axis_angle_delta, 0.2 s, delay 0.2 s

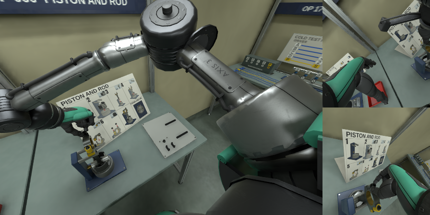R 462 37 236, 0 0 -100, 71 -70 0, 1, tips 17 35 124, 17 58 125, 7 45 63, -10 43 56, -22 42 51. L 401 271 312, 0 0 -100, -100 0 0, 96, tips 15 12 123, 21 -106 124, 4 -106 125, -13 -107 122, -28 -104 102. Base. Camera 88 -46 582, 63 -42 -65, -54 -84 2

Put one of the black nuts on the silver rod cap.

right position: 0.0 0.0 0.1; rotation: 0.00 0.00 1.00 16.2; gripper: 0.5; thumb: 0.0 -0.3 0.0; index: 0.0 0.3 0.0; middle: 0.0 0.0 0.0; ring: 0.0 0.0 0.0; little: 0.1 -0.1 0.1
left position: 0.0 0.0 0.0
